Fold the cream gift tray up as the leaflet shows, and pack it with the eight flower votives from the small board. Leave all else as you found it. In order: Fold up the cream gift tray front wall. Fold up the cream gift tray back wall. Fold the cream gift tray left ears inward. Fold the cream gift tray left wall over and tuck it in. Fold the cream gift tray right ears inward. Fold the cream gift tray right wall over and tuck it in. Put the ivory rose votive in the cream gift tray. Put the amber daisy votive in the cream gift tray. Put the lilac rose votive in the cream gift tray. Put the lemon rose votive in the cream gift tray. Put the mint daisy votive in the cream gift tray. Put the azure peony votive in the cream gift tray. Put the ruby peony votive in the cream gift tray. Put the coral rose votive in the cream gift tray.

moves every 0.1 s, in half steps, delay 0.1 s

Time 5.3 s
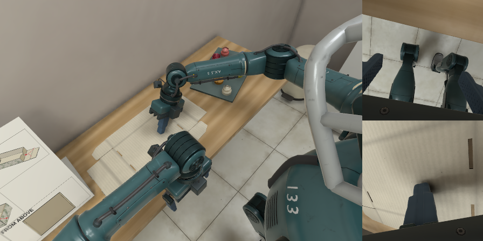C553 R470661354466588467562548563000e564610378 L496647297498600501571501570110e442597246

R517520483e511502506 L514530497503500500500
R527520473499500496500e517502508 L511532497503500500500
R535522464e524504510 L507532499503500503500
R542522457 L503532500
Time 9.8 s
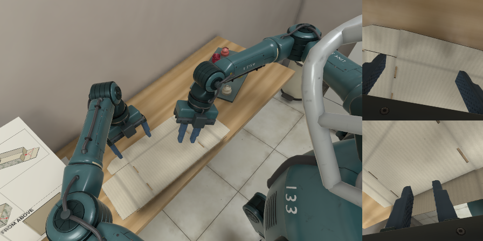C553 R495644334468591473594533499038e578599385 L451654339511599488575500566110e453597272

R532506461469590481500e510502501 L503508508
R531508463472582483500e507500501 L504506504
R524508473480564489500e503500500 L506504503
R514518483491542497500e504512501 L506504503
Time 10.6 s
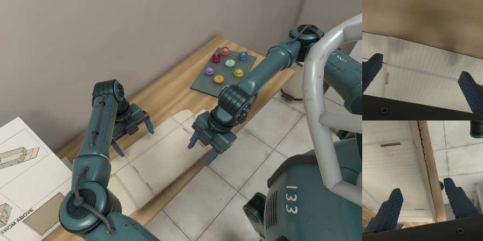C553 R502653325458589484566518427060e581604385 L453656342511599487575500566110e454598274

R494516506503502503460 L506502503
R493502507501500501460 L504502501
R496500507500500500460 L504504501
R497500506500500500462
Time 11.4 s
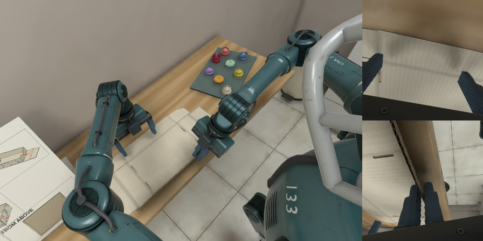C553 R501656327455588486564521426002e581605385 L454658342512599487575500566110e454600275

L500536500
L500532500
hold
hold
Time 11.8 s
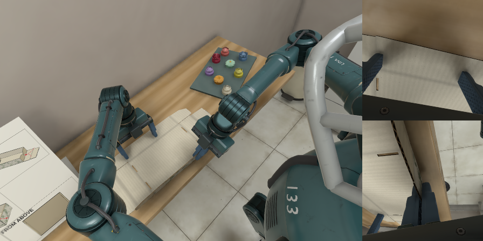C553 R501656327455588487564522426001e581605385 L454662342511599488575500566110e455601275

R500484500500500500500
R499462501501500501500
R493438507507500504500
R489424514511500508500
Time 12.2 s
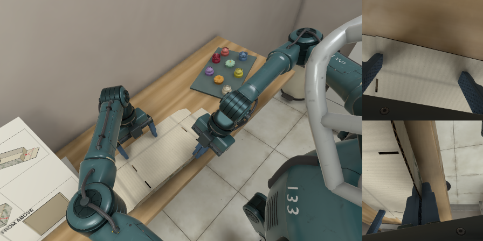C553 R501651327454588488564524427001e580601386 L454662342511599488575500566110e455602275

R480422523514500511500
R476430527511500511500e499454501 Le501508501
R476446527509500508500
R480462523506500506500 L500518500
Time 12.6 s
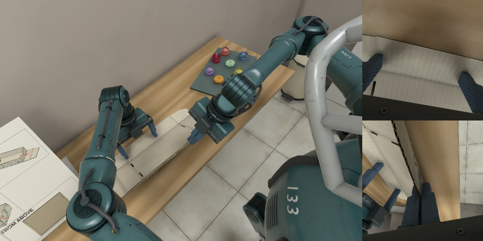C553 R496635332447585496561535429001e580593386 L454662342511599488575500566110e455601275

R490480513 L499500507
R497494503500500500500 L493480516501502501500
R507512493496500496500 L476470536507502507500
R514532483490500493500 L462472547510500510500
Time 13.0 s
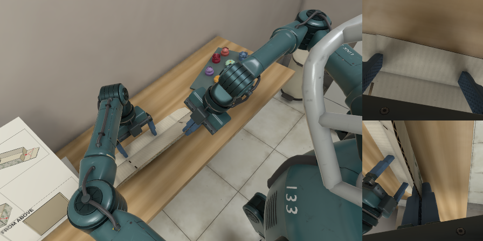C553 R495632334446584497561537430001e580592386 L453659345510599488575500566110e457599278

R521558476483500486500 L464490543510500510500
R524578473479500482500 L473508530510500510500
R518584479479500482500 L486520514509500508500
R511580486480500483500 L496522504507500507500
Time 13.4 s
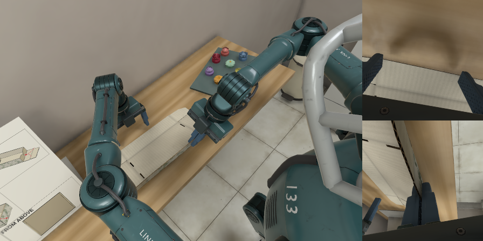C553 R499645328456589486565520426001e580601386 L446658353503600496575500566110e460599282

R506564494486500486500 L503516497507500504500
R501544499491500492500 L507510493506500503500
R500522500496500496500 L510506487
L513500487501500501500
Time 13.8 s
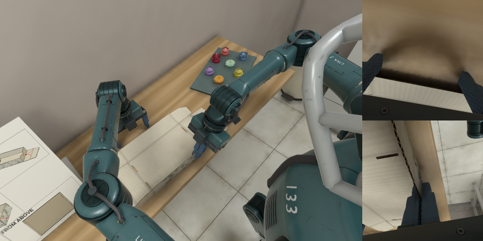C553 R500656327463590477566508425001e581606385 L447661352500600500575500566110e456601277

R503512500499500499500 L507490490507500507500e479486476
L506476491513500513500
L508470489517500514500
L514470486519500515500
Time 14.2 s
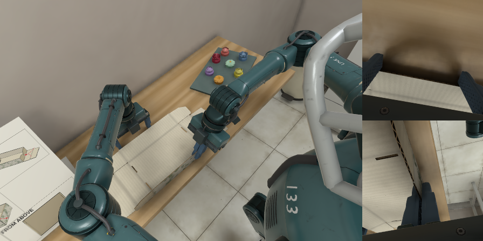C553 R500656327463590477566508425001e581606385 L449657350493599507575500566110e451597269

L521472479519502515500
L527476473517502514500
L534488466511502511500
L535498461
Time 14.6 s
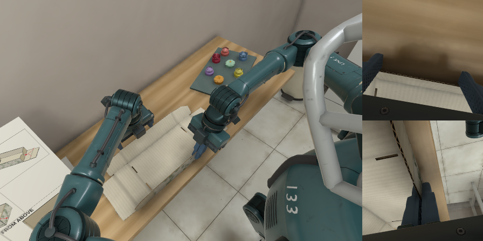C553 R500656327463590477566508425001e581606385 L453651345481596521575500567110e446595259

L535510461491502492500
L532524464480502483500
L525538471473502479500
L520546480474502481500e509516520
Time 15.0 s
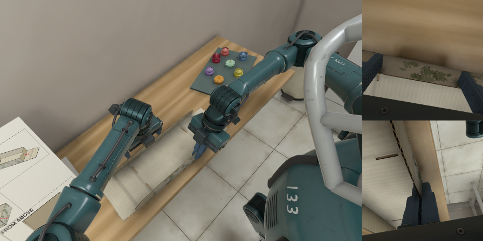C553 R500656327463590477566508425001e581606385 L460654337488598515575500566110e445597258

L511532489484502487500e506506514
L506520491491502494460e503506506
L504518493494502497460e501510501
L504518493496502499460e500504500
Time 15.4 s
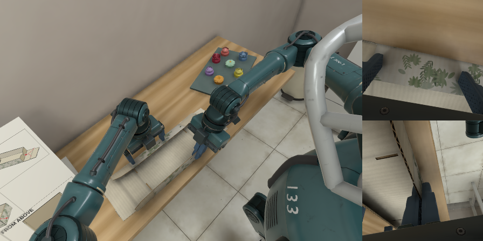C553 R500656327463590477566508425001e581606385 L461657336495600507575499566107e446597260

R500512503e500502500 L501516493497502500460e499504501
L500516492496502501460
L500516492496502501460
L499516493494502500460
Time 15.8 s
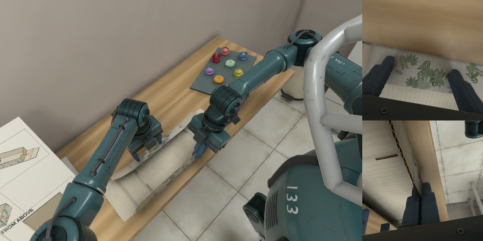C553 R501656327464590476567507426001e581605385 L462657336496600508575498566071e446597259

L494514492493500501460
L493514490494500503460
L493514490494502503460
L493514493494502503461
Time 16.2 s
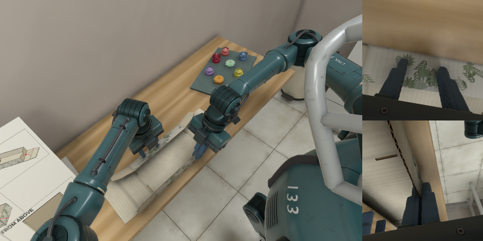C553 R501656327464590476567507426001e581605385 L463658336496600507575498566035e446597259

hold
L494512492
hold
hold
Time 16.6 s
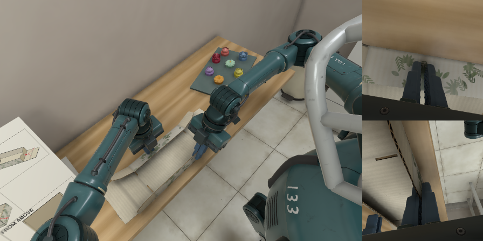C553 R501656327464590476567507426001e581605385 L463658336496600507575499566000e446597260

hold
L491508494
L482486496493500499500
L467462496493500496500
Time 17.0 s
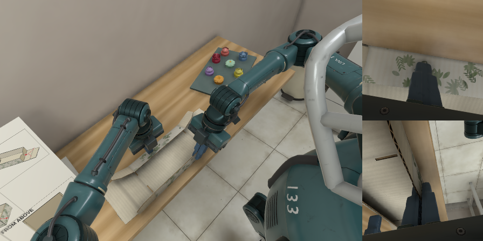C553 R501656327464590476567507426001e581605385 L462657335496600505575499566000e446597260

R499512504504506501500 L445446491493500496500
R500512503507504504500 L426446478491500494500
R501512501510502507500 L421466475
R501512501511502508500 L423488478
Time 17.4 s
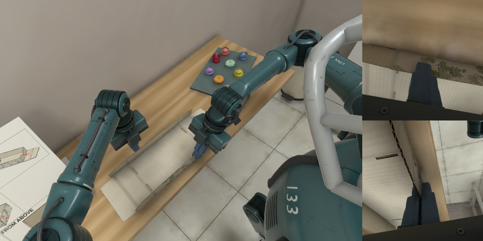C553 R500656327461590479566512426001e581605385 L449647332500600500575500566000e444593256

R501512501509502506500 L428498482
L436500485
L462502491
hold
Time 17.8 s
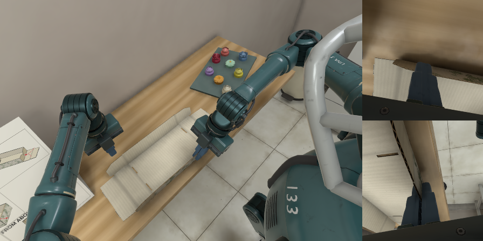C553 R501656326457589484565518427001e581605385 L435646328500600500575500566000e443593253

hold
hold
hold
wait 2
Re499504499 L500502503e501492501
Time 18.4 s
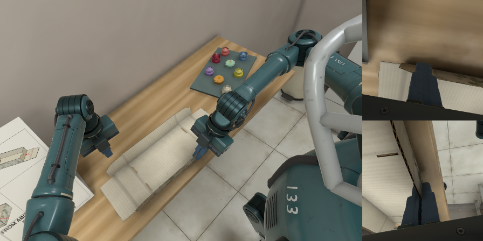C553 R501656326457589483565518427001e581605385 L434646328500600500575500566000e443593253

hold
hold
hold
L492546503
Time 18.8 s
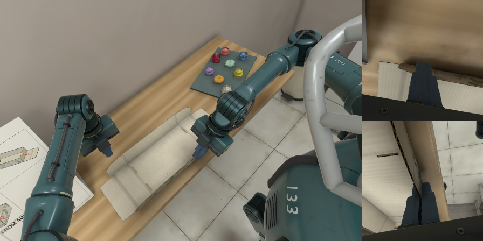C553 R501656326457589483565518427001e581605385 L434646328500600500575500566000e444592254

L490584499
L511566466
L537520436
L566500447e487498445
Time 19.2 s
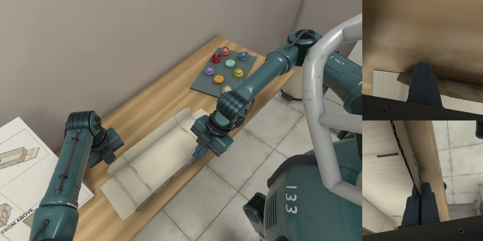C553 R501656326457589483565518427001e581605385 L437658321500600500575500566000e442598246

L583502481e496494479
L584508517
L578516543
L564520557
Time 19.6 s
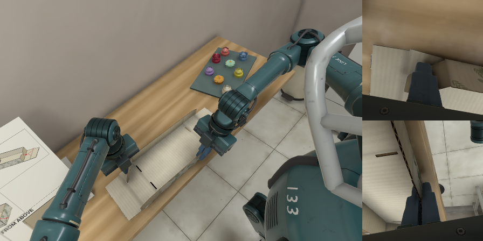C553 R504657327461591483566514426002e582605386 L448657321496600500574503567000e442597247

L553522557
L544520540
L537518517
L527504484
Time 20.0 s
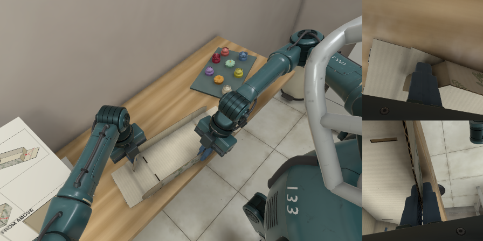C553 R504658327461591483565514425004e582606386 L450657327496600500574503567000e444597253

L518486459
L502458458
Re496500499 L480434466e491466463
L490450465
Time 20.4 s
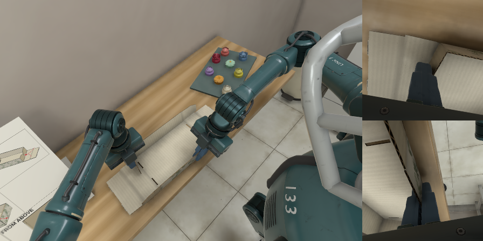C553 R501658327458589484565517426001e581606385 L450649319499600500576500566000e441593245

L507484456
R500500500 L528502440
L546502425
L556500417
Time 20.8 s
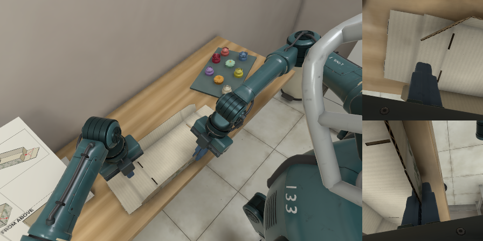C553 R501658327458589484565518426001e581606385 L456647307500600500576500566000e440593233

L556500420
L547502432e502494443
L536510446
L521544464
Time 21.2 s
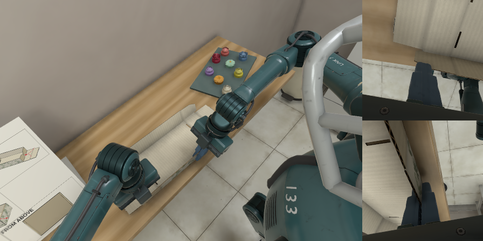C553 R501658327458589484565518426001e581606385 L466647291499600500575500566000e440593221

L503576486
L468558519
L441520549
L457500575
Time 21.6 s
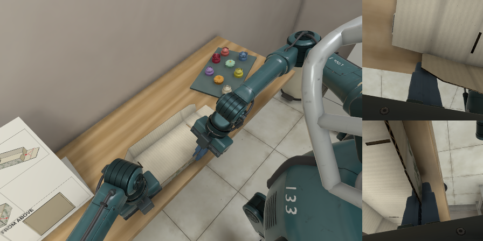C553 R501658327458589484565518426001e581606385 L461658294500600500575500566000e440597222

L491500586
L523504573e502500578
L544508549e505500561
L558510523e505502541
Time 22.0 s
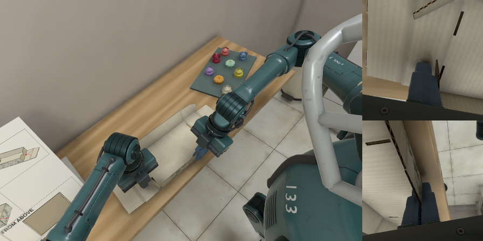C553 R501658327458589484565518426001e581606385 L464659310500600499575500566000e440598239

L562508508
L538504501
L507498499
L467484496
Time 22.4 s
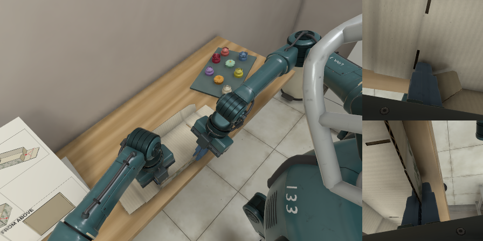C553 R501658327458589484565518426001e581606385 L472660311500600500575500566000e441598242

L436466494
L440444487
L459430474501500499500
L464440462506500494500
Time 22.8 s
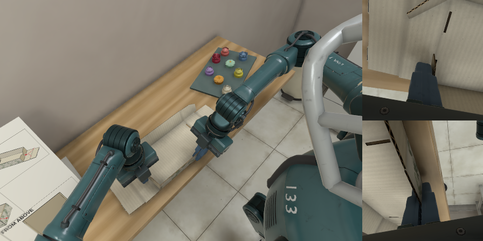C553 R501658327458589484565518426001e581606385 L460648307500600500575499566000e440594235

L458462451510500487500
L451478438518500479500
L451486436524500473500
L468492455517500480500
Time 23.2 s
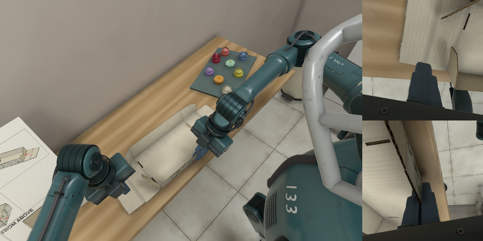C553 R501658327458589484565518426001e581606385 L450642295515598513574480564000e442595213

hold
hold
hold
R500500500500500500515 L496500524496500504500e492492531
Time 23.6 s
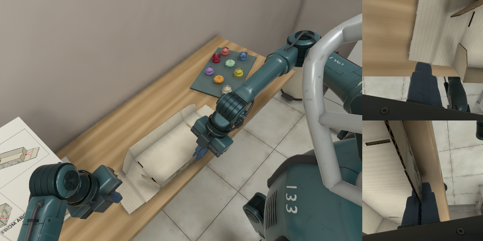C553 R501658327458589484565518426001e581606385 L449642293518597516573476564000e443595209

L495496548493500507500e485490561
L494496558493500507500e490492571
R501500501 L492498554494500509500e492494565
R509496506 L489498548494500509500e495492562
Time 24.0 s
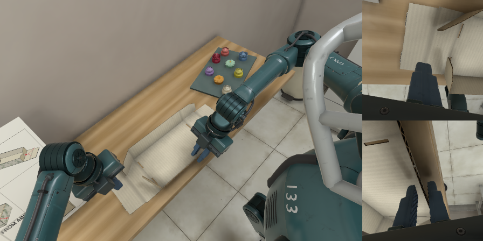C553 R501658327458589484565518426016e581606385 L447641304513599511574483565000e440593223

R516496513 L486500545493500510500
R520496517 L484502543492500509500
R519496515500500500484 L479506538493500507500
R510496510 L479508536494500509500
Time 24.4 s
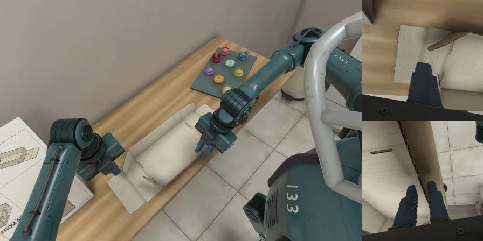C553 R505657330458589484565518426014e586605386 L444642313507600505575491565000e440592236

L481514534494500509500
L478518534494500509500
L478518531494500509500
L487510519
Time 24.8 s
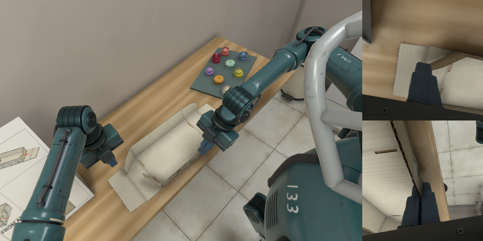C553 R505656330457589484565518426001e587604387 L439645321501600500576499565000e441592245

hold
hold
hold
hold
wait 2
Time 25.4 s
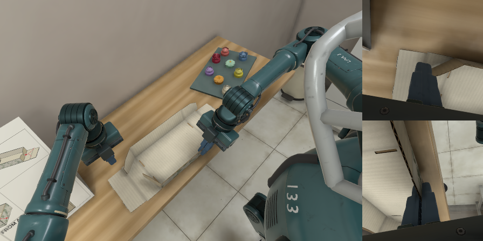C553 R505656330457589484565518426001e587604387 L439645321500600500576500565000e442593246

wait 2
R500504500 L500538500
L501572501e500524503
R500506500 L503570503499498501500
R500508500 L509544503
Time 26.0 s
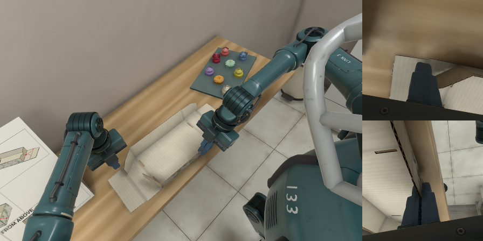C553 R505656330457589484565518426001e587605387 L439657321500600500575500566000e442596247

L534522491500500500500
L558506484
L566500498
L564500518
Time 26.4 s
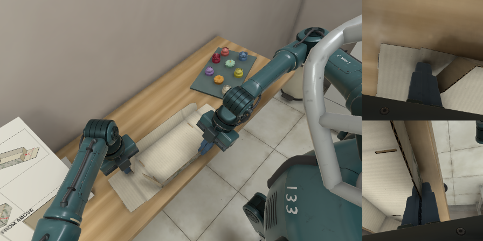C553 R505656330457589484565518426001e587605387 L449659320499600500575500566000e442598246

L550500529
L533498529
L522500529
L517502534e510492532
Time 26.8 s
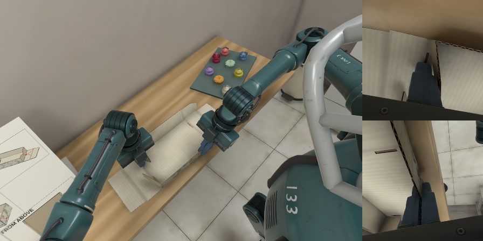C553 R505656330457589484565518426001e587605387 L458659326500600500575500566000e443599253

L512502537e513496538
L508502538e513502532
L505502524
L500498503
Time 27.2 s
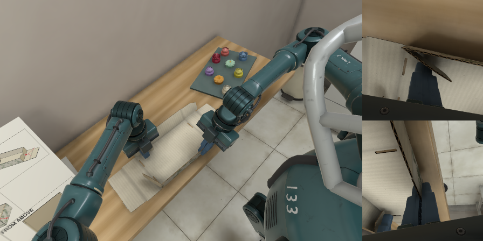C553 R505656330457589484565518426001e587605387 L460660333500600500575500566000e446598260

L490484473
L481466451
L474442452
L473428462
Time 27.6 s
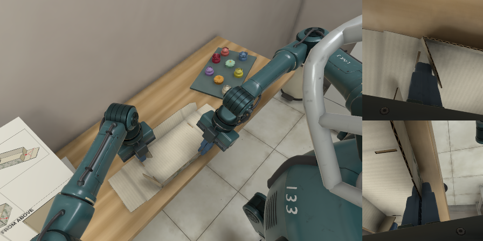C553 R505656330457589484565518426001e587605387 L456652325500600500575500566000e443595251

L477440449504500493500
L482464424511500486500e482492398
L493482387520500477500e487506347
L507488370522500471500e502514323
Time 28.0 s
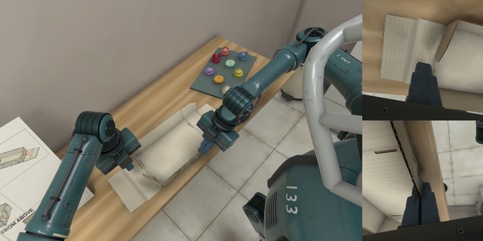C553 R505656330457589484565518426001e587605387 L453642308509599509575487565000e440593229

L507494412515500481500
L502500472506500491500
L501502501
hold
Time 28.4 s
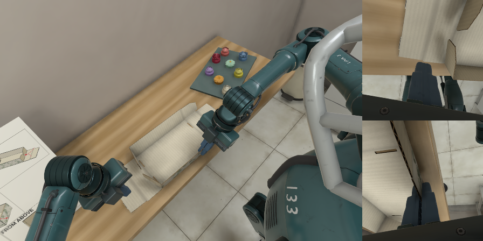C553 R505656330457589484565518426001e587605387 L454642297518597516573476564000e442595213

L497502511499500501500
L484502562492500509500
L472502618486500514500
L470504636485500519500
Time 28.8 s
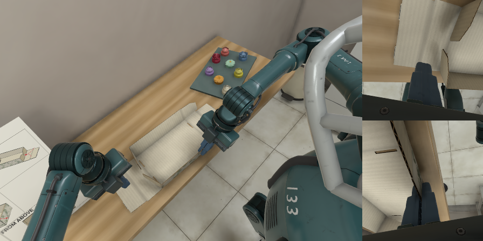C553 R505656330457589484565518426001e587605387 L451642310513599511574483565000e440594229

L475504626486500517500e519482647
L480506609489500514500e530482633
L487508593490500513500
L495510574494500509500
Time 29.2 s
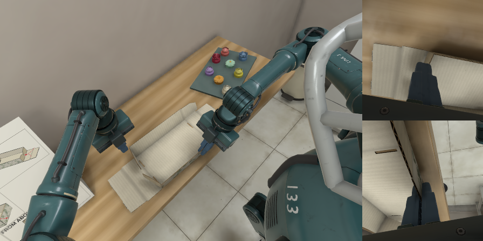C553 R505656330457589484565518426001e587605387 L447643334503600501575497566000e445591258

L503512557497500506500
L512524539
L517536528
L514540520501500501500
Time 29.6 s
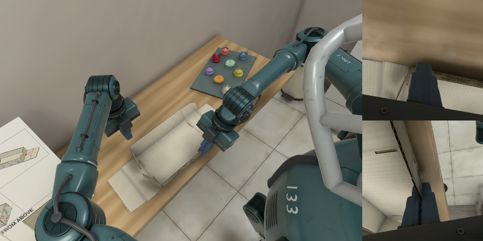C553 R505656330457589484565518426001e587605387 L449648344501600500575500566000e450593269

L513538510
L521528487
L529516467
L521506476
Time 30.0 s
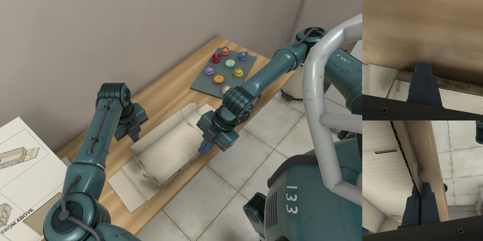C553 R505656330457589484565518426001e587605387 L454654341500600500575500566000e449596266

L508502491
hold
L499498501
L496486504e501484507
